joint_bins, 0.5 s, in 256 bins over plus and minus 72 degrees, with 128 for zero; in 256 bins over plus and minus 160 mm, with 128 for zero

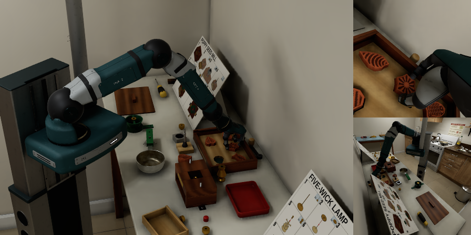R joints -67 64 83 -5 12, 296 619 34, -10 6 -99, 53 85 0, 22, tips 15 20 124, 15 71 125, 6 45 63. Torso joints 782. Base. Camera 1286 -911 1245, -55 66 -51, 77 64 -1

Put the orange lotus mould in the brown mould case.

128 128 129 128 128 69 127 110 131 126 146 132 128 128 128 128 128 128 128
